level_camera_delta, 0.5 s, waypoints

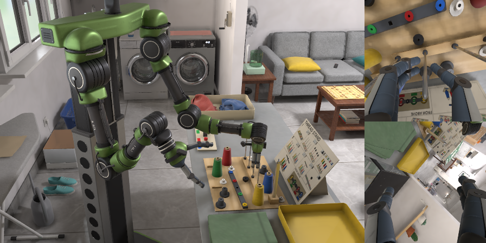R 75 702 1060, 84 50 22, 19 -65 74, 126, tips 0 -75 146, 12 74 147, -12 74 147. L 375 1025 1548, -1 100 0, 24 0 97, 20, tips 0 19 146, 12 -18 147, -12 -18 147. Base. Camera 1932, 0 45 89, 100 0 0

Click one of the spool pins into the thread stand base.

R500500500i500500500m500500500 L499526500500500500499t500500500i500500500m500500500 B500500500
